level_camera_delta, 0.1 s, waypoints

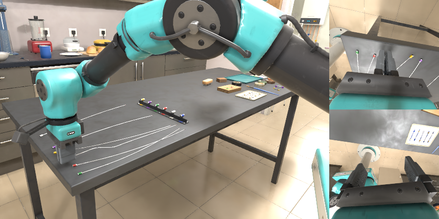R 359 81 1066, 0 100 0, 46 0 89, 94. L -245 340 533, -1 100 1, -69 -1 73, 5. Camera 1215, 1 35 94, 100 -4 0

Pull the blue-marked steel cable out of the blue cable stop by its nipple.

R500500500 L491508497500500500495
